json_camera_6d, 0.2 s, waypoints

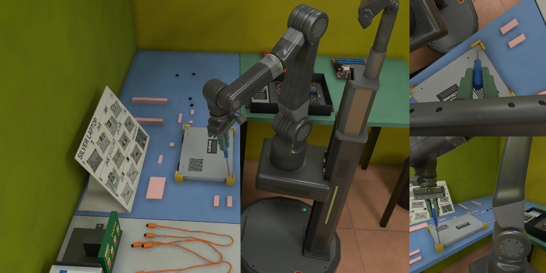R 71 33 1472, 14 78 61, -53 58 -62, 13. Base. Camera 1151, 0 -76 -65
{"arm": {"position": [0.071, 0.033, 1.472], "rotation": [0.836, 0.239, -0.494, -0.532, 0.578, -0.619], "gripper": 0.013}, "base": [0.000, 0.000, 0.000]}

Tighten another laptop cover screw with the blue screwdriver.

{"arm": {"position": [0.070, 0.033, 1.470], "rotation": [0.986, -0.046, -0.163, -0.098, 0.628, -0.772], "gripper": 0.004}, "base": [0.000, 0.000, 0.000]}
